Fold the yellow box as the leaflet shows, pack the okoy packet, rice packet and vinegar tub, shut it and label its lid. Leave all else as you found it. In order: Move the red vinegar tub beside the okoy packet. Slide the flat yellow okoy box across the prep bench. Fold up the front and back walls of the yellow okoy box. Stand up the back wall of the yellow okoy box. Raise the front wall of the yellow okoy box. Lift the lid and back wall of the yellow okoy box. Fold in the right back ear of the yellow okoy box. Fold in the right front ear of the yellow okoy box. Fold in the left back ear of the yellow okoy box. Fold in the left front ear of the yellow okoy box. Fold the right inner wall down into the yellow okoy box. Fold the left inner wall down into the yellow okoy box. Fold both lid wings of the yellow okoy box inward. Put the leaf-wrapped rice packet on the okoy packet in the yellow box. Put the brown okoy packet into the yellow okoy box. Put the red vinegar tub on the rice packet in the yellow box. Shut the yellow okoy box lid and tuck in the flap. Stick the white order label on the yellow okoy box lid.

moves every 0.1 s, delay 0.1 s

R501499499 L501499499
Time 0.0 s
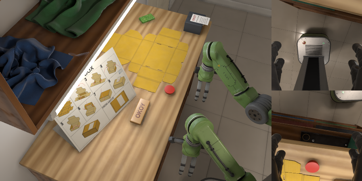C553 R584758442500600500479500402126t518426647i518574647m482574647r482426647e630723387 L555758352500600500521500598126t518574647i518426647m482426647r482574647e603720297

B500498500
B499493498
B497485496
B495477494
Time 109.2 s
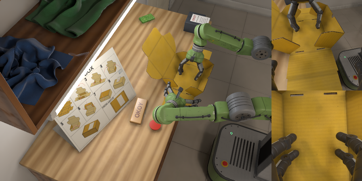C553 R578778480481592465411500546072t518456646i518544647m482544647r482455647e663734486 L561762436548544576584501446126t518592635i518410637m482410636r482590636e606718387

L506502515496490481500t500504496
Rr500520499 L507502516496490481500
L507502517496490481500
L507502517496489480500
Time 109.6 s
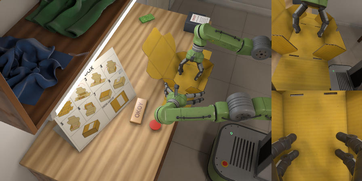C553 R578778480482592464411500545072t518456646i518544647m482544646r482455646e663734486 L565763442548536580588473460126t518596631i518404633m482404632r482596632e609721389

L506502517496490481500t500501499i500498499m500498499r500502499
L498508520497493486500t500505496i500494496m500494496r500506496
L488515524499496493500
Rm500494501 L487514519500498497500
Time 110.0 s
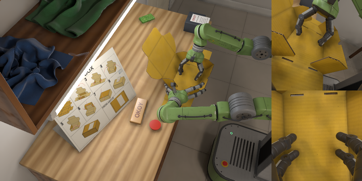C553 R578778479481592464411500546072t518456646i518544647m482545646r482456646e663734486 L564765450546530584584454470126t518600628i518398630m482399629r482601629e608724392

hold
Rm500494501r500520500
hold
hold
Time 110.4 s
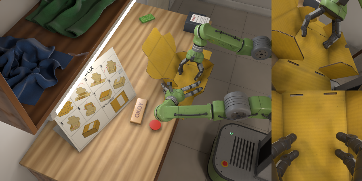C553 R578778480481592465411500546072t518456646i518544647m482544646r482456646e663734486 L563767452545529584584454471126t518601627i518398629m482398629r482602629e607725392

Rr500520500
L496501505500501500500
Rm500494501 L489500515501504498500
L488501521503506499500
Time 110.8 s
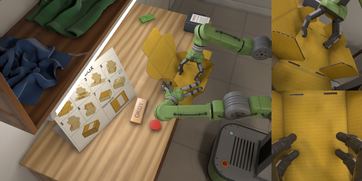C553 R578778480481592465411499546072t518456646i518544647m482545647r482456646e663734486 L561767454548528583583453469126t518601627i518398629m482398629r482602629e603723394

L496504517506509503500
L506510506509510509500
L512515495511510515500
Rr500521500 L515520488512508520500
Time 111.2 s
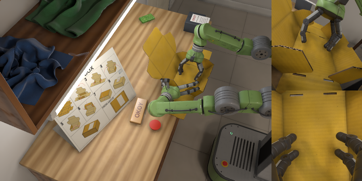C553 R577778480481592464411500546072t518456646i518544647m482544647r482455646e663734486 L563770457556524579582467452126t518601627i518397628m482398629r482602629e597724397

L514522489512505523500
L511521493511503521500
L506516497507502514500i500502501
L501510501504500509500
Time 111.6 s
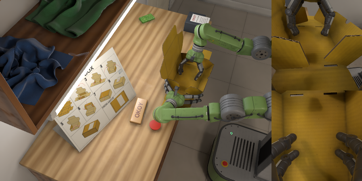C553 R578778480481592465411500546072t518456646i518544647m482544647r482456647e663734486 L567778453553528580584499445126t518601627i518396627m482398629r482602629e605733394

L499506502502498505500i500503502
Rm500494500 L500504503502496503500
L501502505501494501500
L503501507500493500500
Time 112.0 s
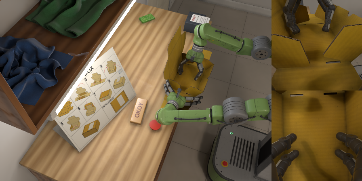C553 R577778480481592464411500546072t518456646i518544647m482544646r482456647e663734486 L567779455547528584586506450126t518601627i518399630m482398629r482602629e610737393

L503501509500492500500i500499499
Rr500521500 L502500509501494499500t500495503i500501500m500505503r500495503
L499499506502498497500t500495504i500501500m500506504r500494504
L497498502503501496500t500491507i500499500m500509506r500491506
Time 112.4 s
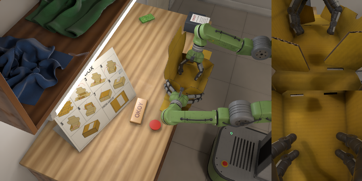C553 R578778480481592465411500545072t518456646i518544647m482544646r482456647e663734486 L568779457540527588590505457126t518598629i518401631m482402632r482598632e616741393

L497497501503502496500t500502498i500498499m500512508r500488508
Rm500493501 L497497500503501496500m500512508r500488508
L497496499503500496500i500499499m500509506r500491506
L497497498503500496500m500510506r500490506
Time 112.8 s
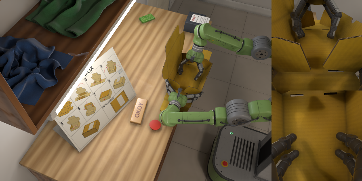C553 R578778480481592464411500546072t518456646i518544647m482544646r482456647e663734486 L567777457543520588590501456126t518600628i518399629m482413639r482586639e612739393

Lt500491507i500511508m500516507r500484507e500516499
Rr500521499 L497499501t500482511i500525515m500532510r500468510
Lt500473513i500541519m500550509r500450509
Lt500472510i500546514m500558506r500442506
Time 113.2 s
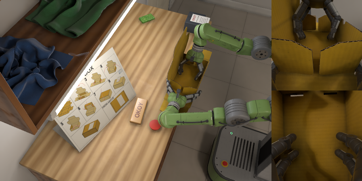C553 R578778480481592464411500546071t518456646i518543647m482545647r482456647e663734486 L567777456543517589590500456126t518582639i518420642m482422643r482579642e611738393

Lt500479507i500540509m500556505r500442506e505519500
Ri500502499 Lm500557505e505519499
Lt500482505e505519499
Rm500492500 Lm500556505
Ri500504499
hold
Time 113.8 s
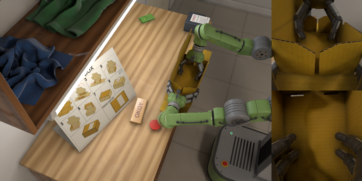C553 R578778479481592465411500546070t518456647i518542647m482545647r482457646e663734486 L567777456543517589590500456126t518577641i518424643m482423643r482579642e610738393

Rm500491500
Rt500501501i500505500r500519500 Lt500483505
R502513501t500501500i500503500m500494500r500510500 Lt500488504i500527508m500548507r500450507
R503502502499499500500 Lt500494502i500517506m500538507r500460508
R505488504m500493500 Lt500498501i500510505m500531508r500466509
R507473506499499501500m500493500r500504501 Lt501500500i500505503m500527507r500470508
R509460507i500499500m500499500r500495500 Lt500501500i500502502m500523507r500473509
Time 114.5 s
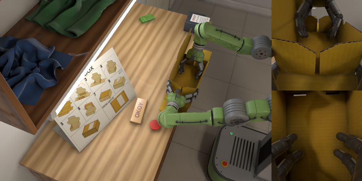C553 R579773481482591464411500545071t518457646i518544647m482539647r482465647e664731487 L565777457543517589590500456126t518580640i518422643m482423643r482581642e611738393

R511454508500499501500m500503500r500492500 Lt500502499i500502501m500520506r500474508
R514455517 Lt500503499i500502501m500519506r500476508
R519465535500497500500m500503500r500496500 L501501500499499500500m500519506r500478507
R523476548500495500500t500505500i500496500m500495500r500506500 L499501501499498500500t500502499i500502501m500518506r500479507
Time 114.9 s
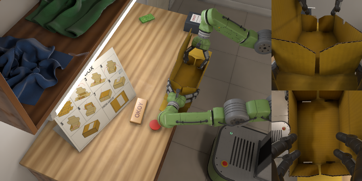C553 R584756488481591464410499543070t518457646i518543647m482542647r482458647e666723489 L566777456543517589590500457126t518583639i518420643m482423643r482581642e611738393

R524485550501493501500t500510500i500490500m500488500r500512500 L499500501500498500500i500501501m500517506r500480507
R523492546503489505500t500512500i500488500m500488500r500512500e507501516 L498500501500497500500t500501499e500500500
R523498541507482513500t500510500i500489500m500495500r500505500e503505509 L498500501500497500500r500480507e502503499
R523502536509476518500t500505500i500495500m500495500r500504500 L499500500500498500500i500501500m500517505
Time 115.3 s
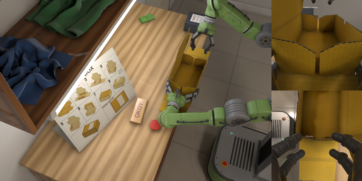C553 R594752508479591464405489528047t518469646i518532647m482531647r482469647e671721495 L565777457540518590592500460126t518584638i518419643m482423643r482581641e612739392

R524504532510474521500t500501500m500498500 Lm500516505
R524507530511474521500t500505499i500493498m500491498r500510498 L501500500500499500500t500501500
R524509528511474520500t500501500i500498500m500498500r500502500 Lr500481507
R525511527511474520500r500499500
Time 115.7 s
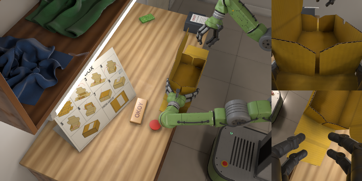C553 R603754521464588468410459488037t518473646i518527646m482526646r482475646e680731497 L565777457539518591592500461126t518585638i518419642m482422643r482581641e613740392

R525513526510474520500
R526518525510474521500
R527527524510474521500m500501500
R528537523510474521500
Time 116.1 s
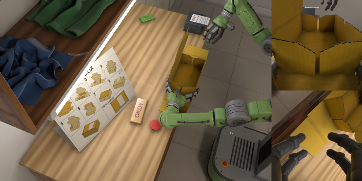C553 R613762531451579464437439451040t518472646i518528647m482527647r482472646e688742498 L565777457539518591592500461126t518585638i518419642m482422643r482581642e613740392

R529545522511474520500
R526541518509479517500
R515524510505488510500
hold
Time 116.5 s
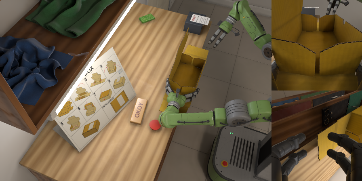C553 R623777538445571457470435430040t518472646i518528647m482528647r482472646e692750499 L565777457539518591592500461126t518585638i518419642m482422643r482581642e613740392

hold
hold
hold
hold
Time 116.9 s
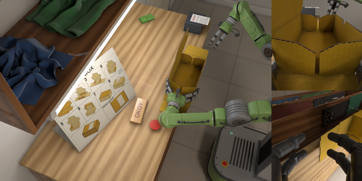C553 R623777538445572457470435430040t518472646i518528647m482528647r482472646e692750499 L565777457539518591592500461126t518585638i518419642m482422643r482581642e613740392

hold
R502499500
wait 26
R500503500
R497521503494497499500
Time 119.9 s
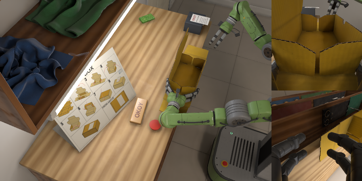C553 R623777539445572457470435430040t518472646i518528647m482528647r482472646e692750499 L565777457539518591592500461126t518585638i518419642m482422643r482581642e613740392

R494540505488494497500
R491549504484492497500
R488547499484491498500
R485531489486492499500
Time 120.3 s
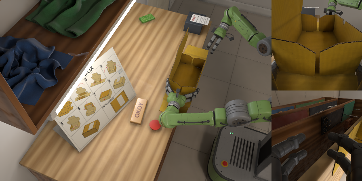C553 R619795539453562437475422442040t518472646i518528647m482528647r482472646e686750511 L565777457538518591592500461126t518585638i518419642m482422643r482581642e613740392

R485511480490494500500
R491487483495497500500
R497470492499499499500t500497500i500503500m500503500r500497500
R499464497500499499500t500495500i500505500m500506500r500495500e498488499
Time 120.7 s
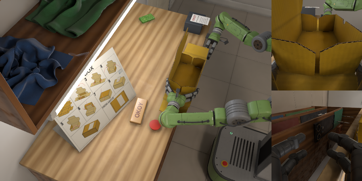C553 R615793533458556429477417448041t518471646i518529647m482528647r482471646e682748513 L565777457538518591592500461126t518585638i518418642m482422643r482581642e613740392

R499466497499498499500m500507500e497489501 Li500501501
R498469496499497499500m500506500e496486502 Le498498500
R497472494t500498500i500503500m500506500r500497500
R496474491499498499500t500494500i500506500m500510500r500493500
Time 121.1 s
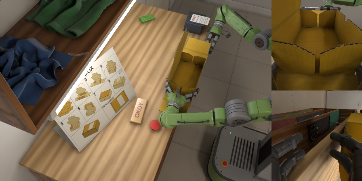C553 R614780532460556428478418448050t518467646i518533647m482535647r482467646e681742512 L565777457538518591592500461126t518585638i518416641m482422643r482581641e613739392

R496475489500498499500t500494500i500506500m500510499
R495476488500498499500
R493478486500499499500t500498500i500503500m500505499 Li500503502
R491478484501499499500t500495500i500505500m500507500r500496500
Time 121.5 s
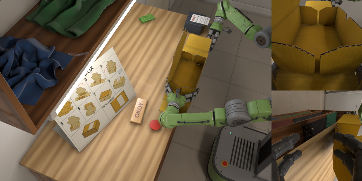C553 R612770527463557427477418448061t518461646i518539647m482543646r482461646e680737510 L565777457538517591592500461126t518585638i518415640m482422643r482581641e613739392

R488478483501499499500t500496500r500496500
R482479481501499499500
R477479480502500499500
R473481479504501500500m500501500 Li500504502
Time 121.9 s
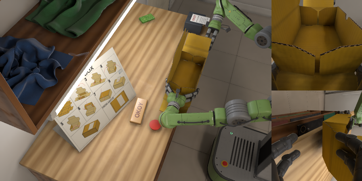C553 R605762520464560428476420445069t518457646i518543647m482547646r482458646e678735507 L565777457538518591592500461126t518585638i518415641m482422643r482581641e613739392

R472485479504503500500
R472489478504504501500m500500501
R473492477505504502500m500499501
R475496474506505503500
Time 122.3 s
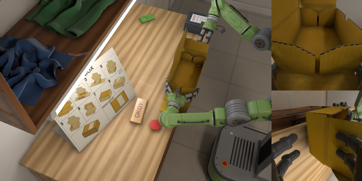C553 R592757511461564434474423441069t518457646i518542646m482546647r482457646e674737504 L565777457538518591592500461126t518585638i518416641m482422643r482581642e613739392

R477501471506506503500t500501500i500500501m500498500r500501500
R479506470510507502500t500503500i500497500m500497500r500504500
R480511473515507500500i500499500r500502500
R485517480523505497500m500495500
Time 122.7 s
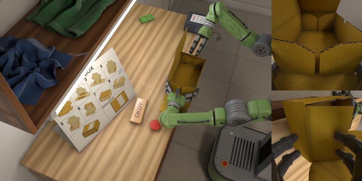C553 R583759500454572447470432433063t518460646i518539646m482544647r482460646e673742496 L565777457538518591592500461126t518585638i518417642m482422643r482581642e613739392

R489518489529504494500t500506499i500491499m500492499r500508499 Li500502501
R493518495529504494500i500489499m500491499r500510499 L501500500
R494517498525503496500
R496516500519503499500t500506500m500497500r500504500
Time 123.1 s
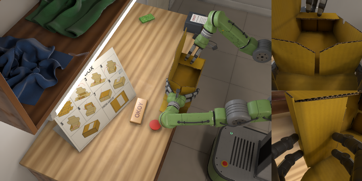C553 R579766498459589481463464414055t518462646i518533646m482535646r482466646e671744488 L565777457538518591592500461126t518585638i518417642m482422643r482581642e613739392

R497513501515503501500i500496500
R499512502511502503500i500498500r500503500
R500510502509502504500t500508500i500493500m500495500r500508500
R500509503508502505500
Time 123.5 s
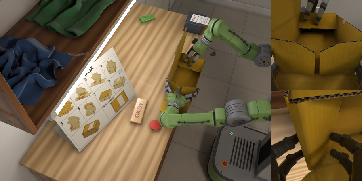C553 R578771499455589498461478411048t518466646i518530646m482533646r482469646e673748485 L565777457538518591592500461126t518585638i518417642m482422643r482581642e613739392

R500507503508502506500t500507499i500491499m500494499r500508499
R500507502507502506500t500508499i500489499m500492499r500509499
R500506503506501506500t500509498i500489498m500492498r500510498
R500505503506501506500t500510499i500489498m500492499r500511498
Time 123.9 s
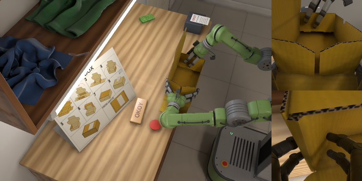C553 R577773501448585508460484410034t518473645i518523645m482524645r482476645e678752482 L565777457538518591592500461126t518585638i518417641m482422643r482581642e613739392

R500504503506501507500t500510498i500489497m500492498r500512497
R500503502506501507500t500510498i500488497m500491498r500512497 Lm500517506
R500503503507501507500t500511498i500488497m500491498r500513497
R500501503508501507500t500511498i500489497m500492498r500514496
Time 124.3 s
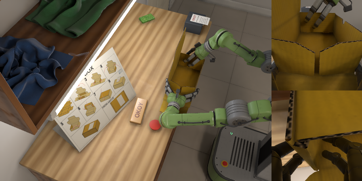C553 R577774503441579517460489409017t518480644i518514644m482514643r482484644e684755481 L564777457537518591592500462126t518585638i518416641m482421642r482580642e613739392

R500501503509501508500t500511497i500489497m500492498r500514495
R500500504510501508500t500511497i500489497m500491498r500515495
R500500505510500508500t500511497i500490497m500490496r500515494
R500499504t500510497i500489497m500488495r500515494
